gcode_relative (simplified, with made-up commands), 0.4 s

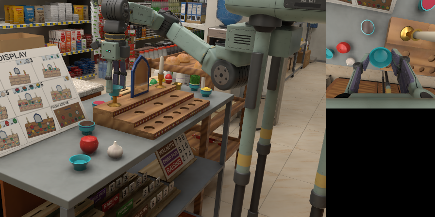R 531 277 168, 0 0 -100, 14 -99 0, 55. Base. Camera -164 1206 475, 45 -83 -31, -87 -49 5

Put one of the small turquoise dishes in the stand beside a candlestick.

G91 G1 X-17.8 Y-84.2 Z-20.3 A0.1 B-0.1 C-5.8 S50.8
